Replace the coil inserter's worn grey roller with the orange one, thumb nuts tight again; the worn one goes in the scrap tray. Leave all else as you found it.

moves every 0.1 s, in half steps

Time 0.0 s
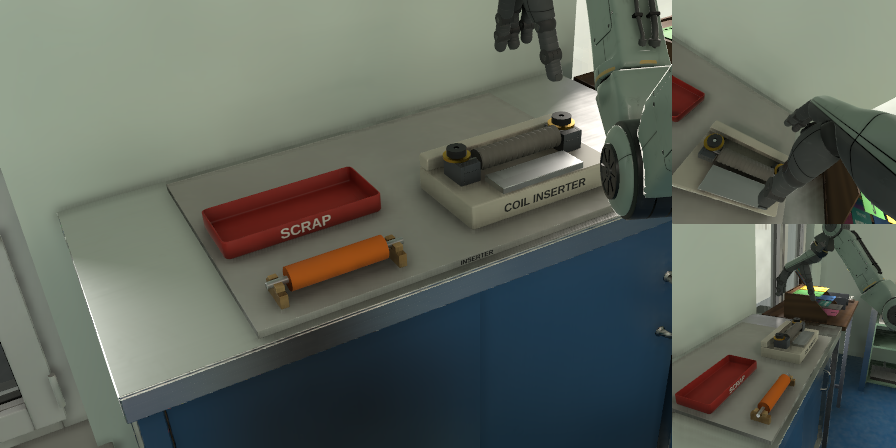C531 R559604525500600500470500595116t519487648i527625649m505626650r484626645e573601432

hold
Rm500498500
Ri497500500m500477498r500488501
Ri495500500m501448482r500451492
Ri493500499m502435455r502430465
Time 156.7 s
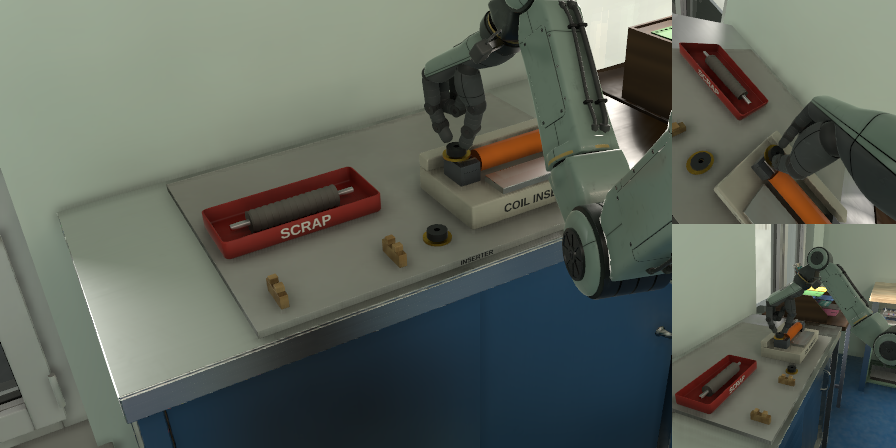C531 R532629517501600500433501575005t520539649i521573650m508553590r487548580e564624430

R500498500500408502500
R500502502500420502500
R500514500500456502500
R502520500500498502500
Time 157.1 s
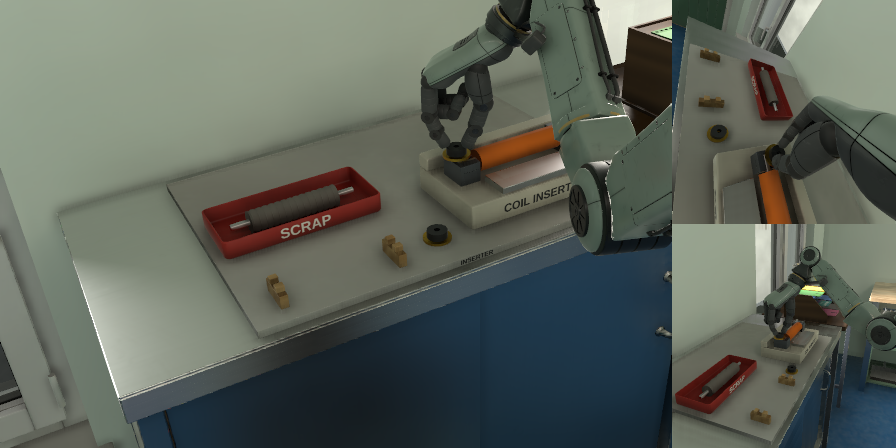C531 R532630517500600501404500529005t519539649i521573650m508553590r487548580e568617439

R500514498498544500500
R500514498498576500500
R500514500500588500500t501499500
R500514500498590500500i500500501
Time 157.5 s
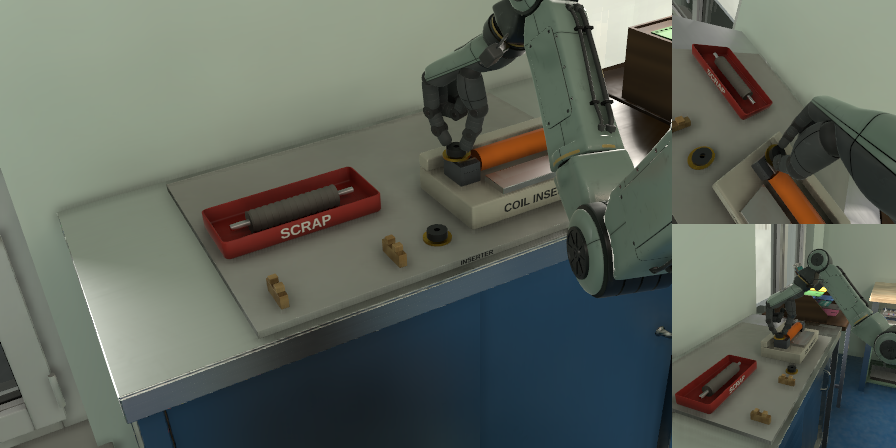C531 R532630517500600500434500575005t518539648i521573650m508553590r487548580e565624430

R502514500498590500500t502499500
R502514498500590498500
R500514498500590498500t502499501i499501501
R500514498498590498500t502499501
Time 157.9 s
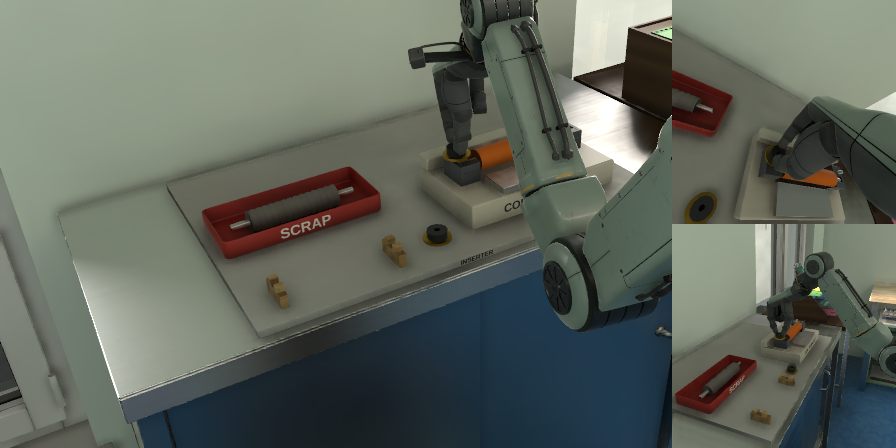C531 R532630517499600501496499600005t519539648i521573650m508553590r487548580e558628423

R500514500498590498500
R500516500498590500500
R500512498498578500500
R498500498498544498500i499502500
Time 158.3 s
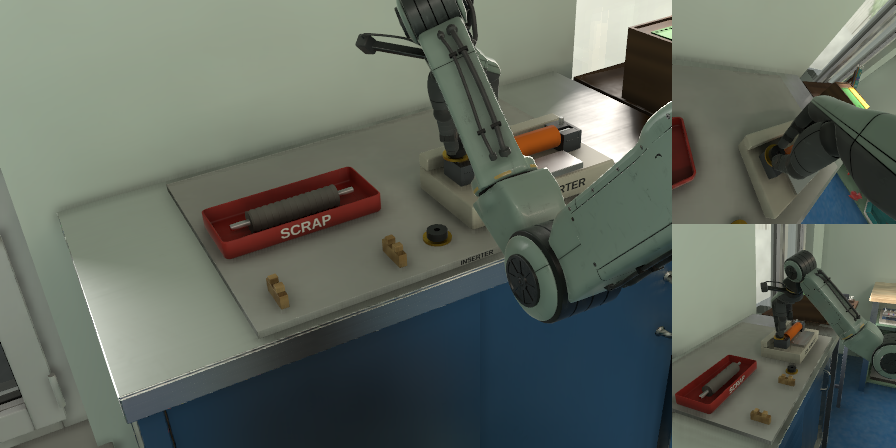C531 R532630517499600501552500585005t520539649i521573651m508553590r487548580e548625425

R498492500
R500492500
R502494498500502500500t499500500
Ri500500499
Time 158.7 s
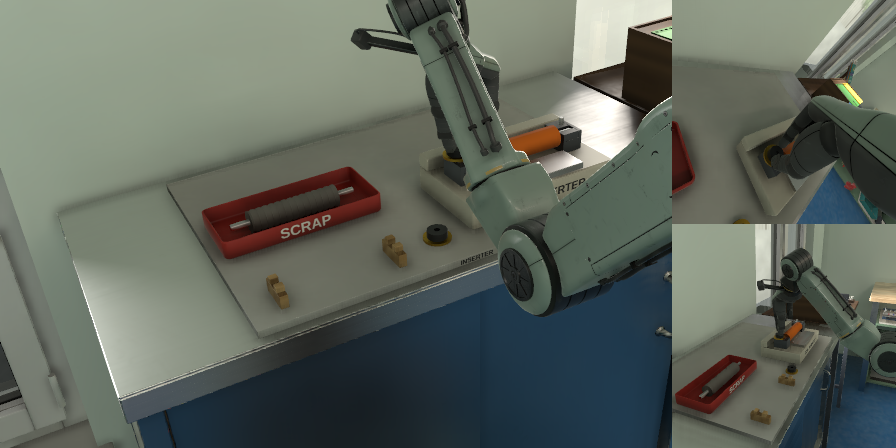C531 R533629516500600500555500584007t520538649i521574651m508553590r487548580e547624426

Rt499501500
R500500502500488500500
R500500502500452500500
R502500500500422500500
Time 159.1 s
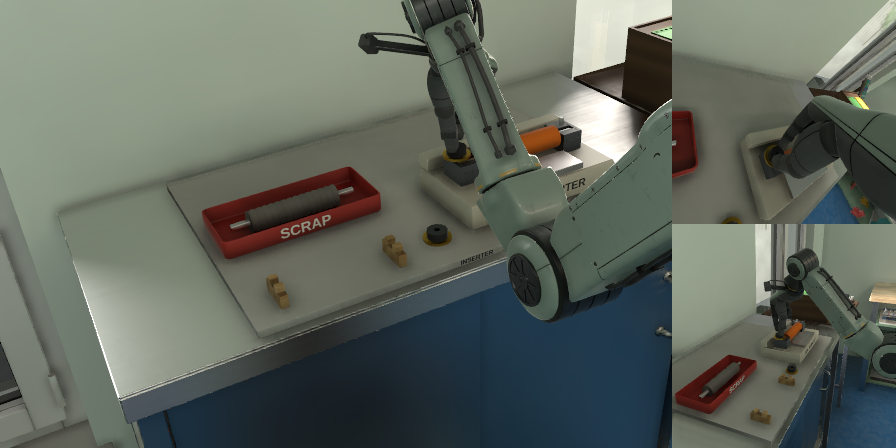C531 R532629517500600500540500592006t520539649i521574650m508553590r487548580e549625425

R502498498500412500500
R500498498500412500500
R500500500500412502500
R500502500500410502500
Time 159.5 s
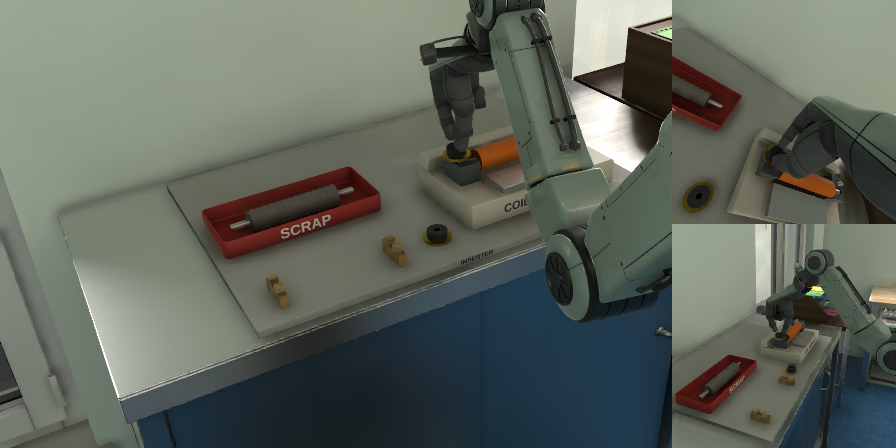C531 R532629517501600500466501594006t520539649i521574650m508553590r487548580e559627425

R502500500500410502500
R502498500500410502500
R500498500500408502500
R500500500498408502500
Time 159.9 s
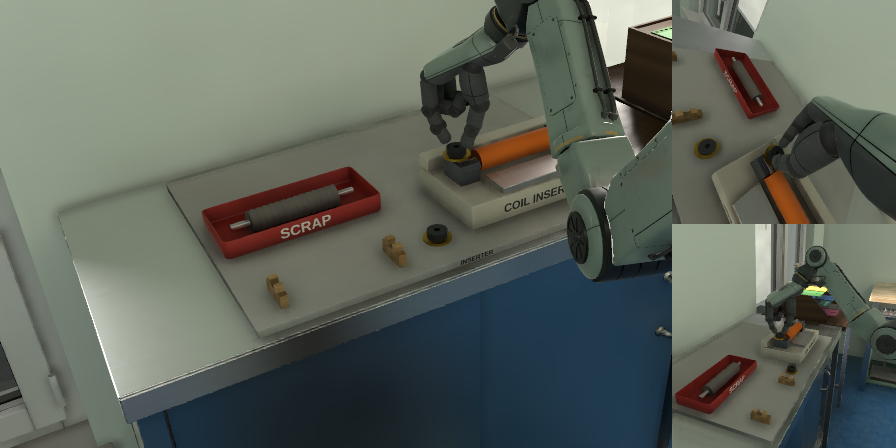C531 R532629517501600500413501550006t520539649i521574650m508553590r487548580e566621434

R500506502498428502500
R500518502500466502500
R502520498500512502500
R500514498500556500500i500500501
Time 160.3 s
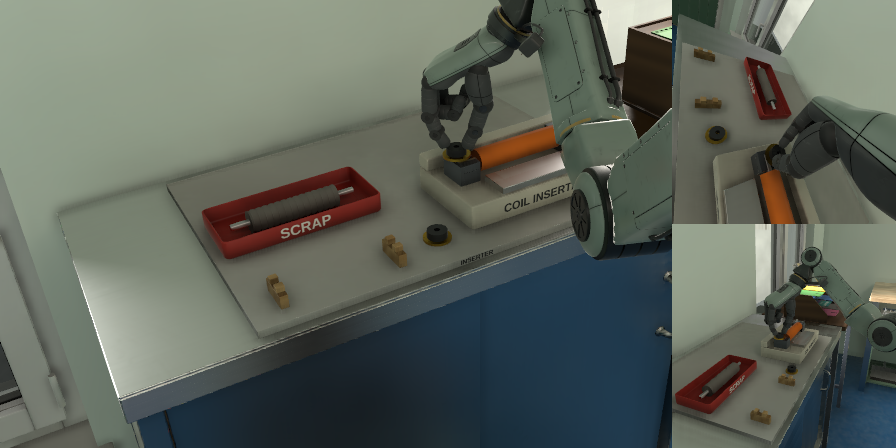C531 R533630517500600500408500539005t518540649i521575650m508553590r487548580e568617438

R500514500498582500500
R500514500498590500500t501499500
R500514500500590500500i500499500
R500514498500590500500t502499500
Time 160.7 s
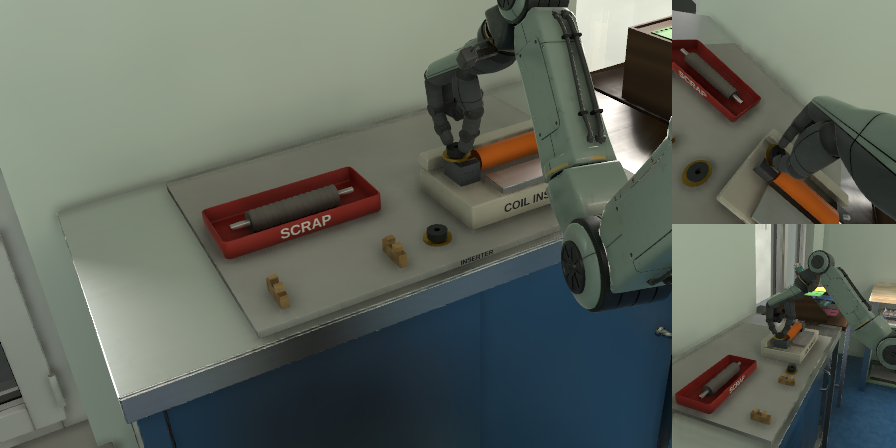C531 R532630517500600500452500588005t518539649i521574650m508553590r487548580e563626428

R500514498500590500500
R500514500498590498500
R500514500498590498500t503499500
R500514500500592498500
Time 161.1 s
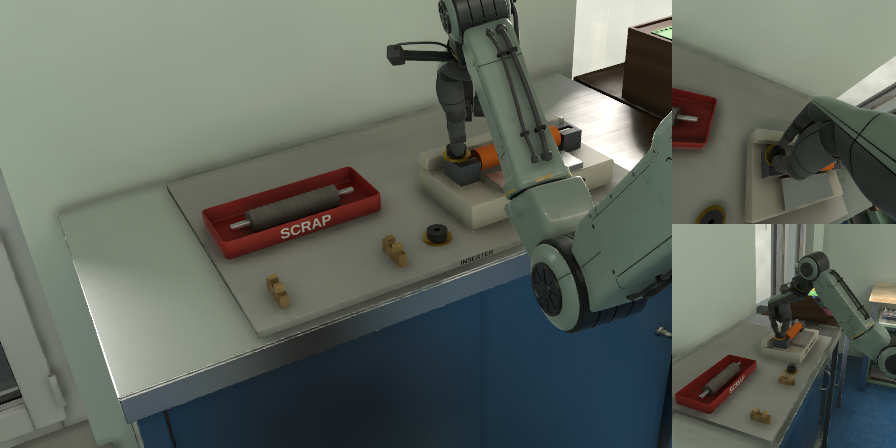C531 R533630517499600500509500600006t519539648i521574650m508553590r487548580e555628423

R498512498498590498500
R498506498498570498500
R498494500498534498500
R498488500500488498500
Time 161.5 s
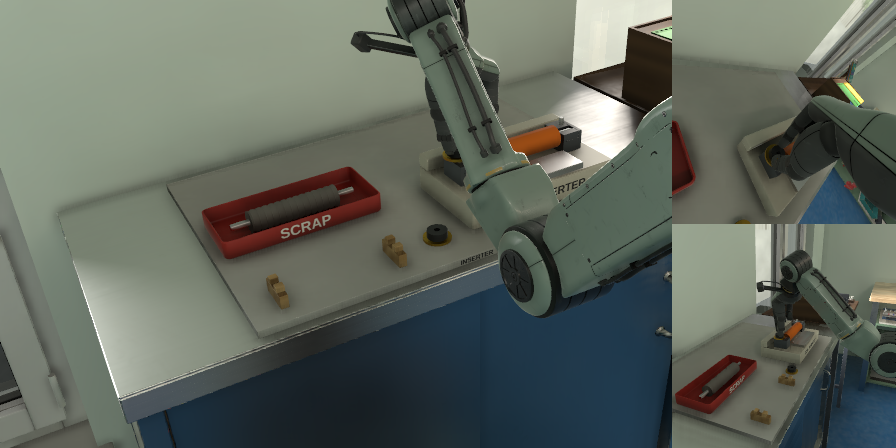C531 R532630517500600500553500585006t521538648i521574650m508553590r487548580e547624426

R500492500500442500500t500500501
R502496498500416500500t499501500
R504498499500412500500
R502498500500412502500t499501500
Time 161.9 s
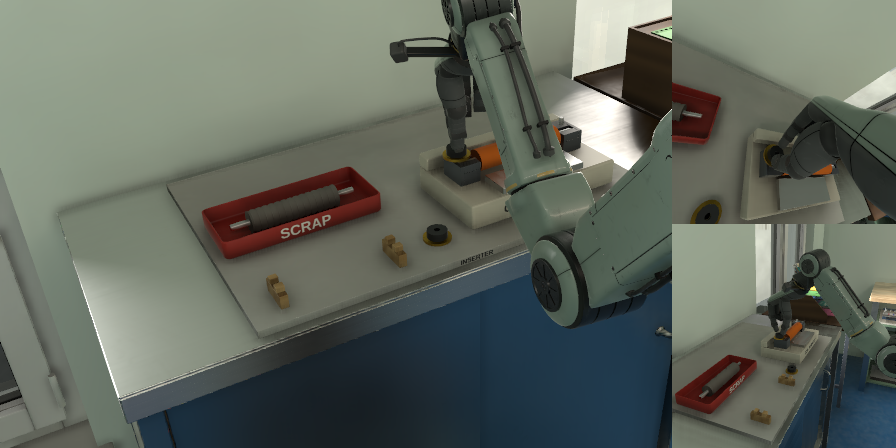C531 R533629517501600500495501600005t520539649i521573650m508553590r487548580e555627424

R500500500500410502500t499500500
R500500500500410502500
R500498500500410502500
R502498500500410502500
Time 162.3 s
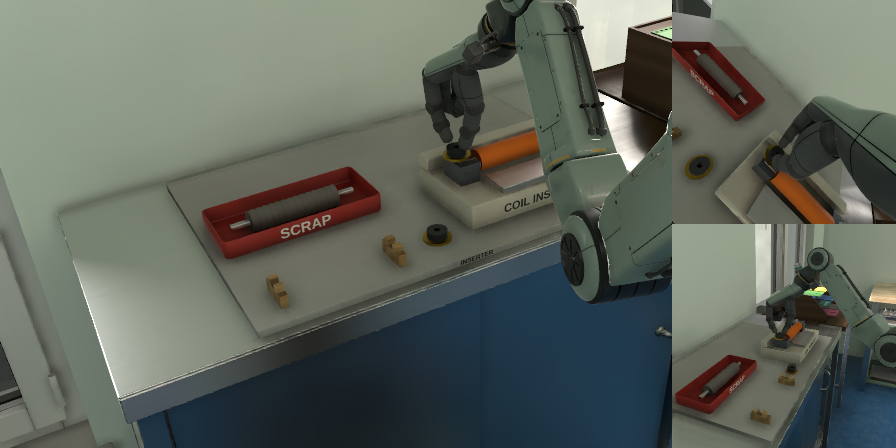C531 R532629517501600500432501573005t520539649i521573650m508553590r487548580e564625429

R502500500500410502500
R500500502498412502500
R500506502498438502500
R500518500
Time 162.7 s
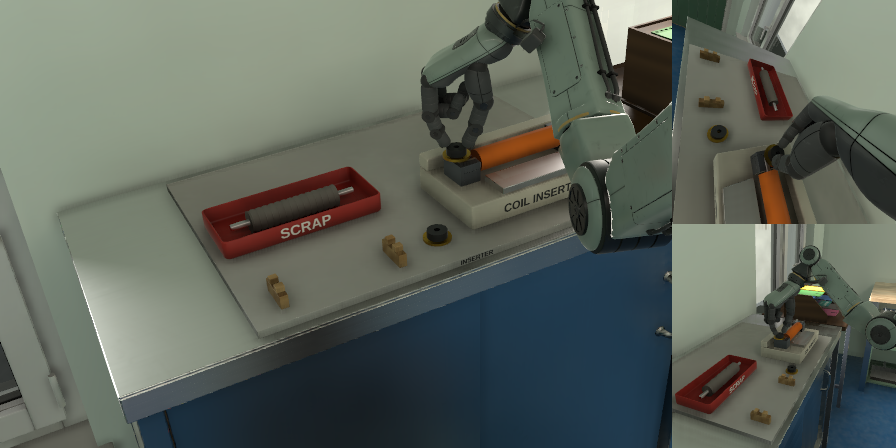C531 R532630517501600500404501528005t520539649i521573650m508553590r487548580e568616439

R500518498500524502500
R500514498500564500500
R500514500498584500500i500501500
R500514500498590500500
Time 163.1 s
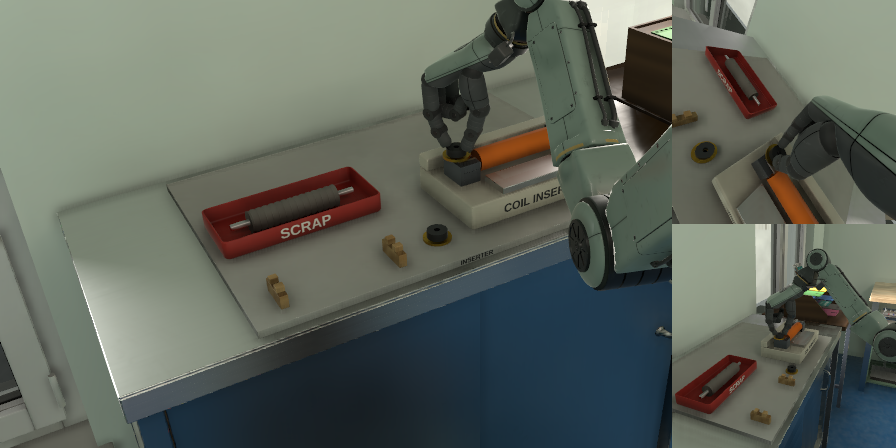C531 R532631517500600500428500569006t518539649i521573650m508553590r487548580e566623432

R500512500500590500500t502500500
R500512498500590498500
R500512498498592498500
R500512500498590500500t503500500i499500500
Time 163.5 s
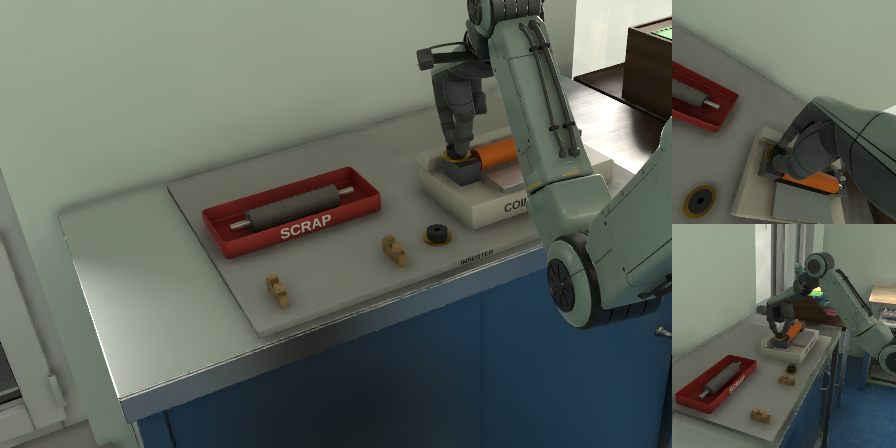C531 R532631517500600500488500599006t518539648i521574650m508553590r487548580e559628424

R500512500500590498500
R500512500500590498500t503500501
R500512500498590498500
R500502500498564498500
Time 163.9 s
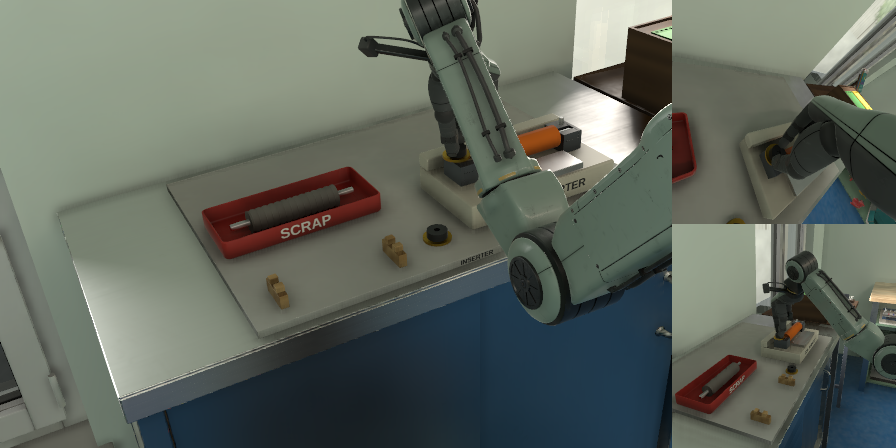C531 R532630517500600500550500587006t520539649i521574650m508553590r487548580e549625424

R498492500500528498500
R500488500
hold
Rt499500499
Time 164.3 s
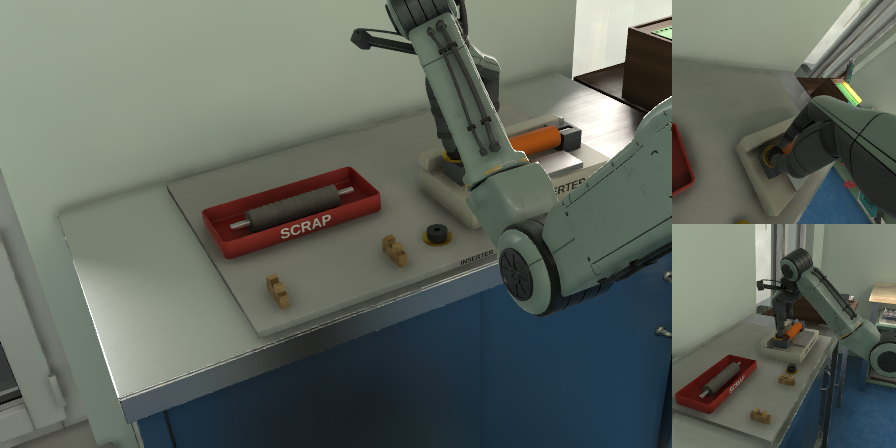C531 R533629517500600500556500583006t521539649i521574650m508553590r487548580e547624426

hold
R498500500500498500500
R500500500498472500500t499500500
R500500500498434500500
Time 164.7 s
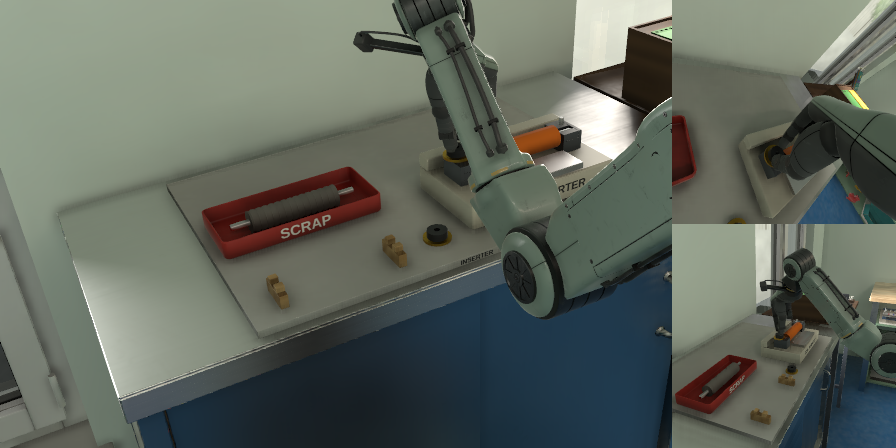C531 R532629517501600499542500591006t520539648i521574650m508553590r487548580e548624425

R502500500500414500500
R502500498502410502500
R502498500500412502500
R500500500500412502500
